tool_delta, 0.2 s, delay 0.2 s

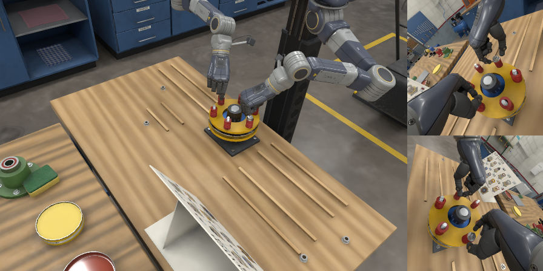R 94 739 983, 0 100 0, -7 0 -100, 17, tips 15 24 124, 15 69 125, 6 43 74, -10 40 66, -21 39 60. L 183 740 875, 0 100 3, 100 0 2, 0, tips 26 -47 117, 19 -49 122, 7 -45 63, -10 -43 56, -21 -42 51. Base. Camera 896, 3 70 72, 100 -4 0

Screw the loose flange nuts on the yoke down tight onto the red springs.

R500500500500500500499t500500500i500499500m500500500r500500500l500500500 L500500500500500500525t493528504i494475506m499501511r500503509l501502507 B500500500
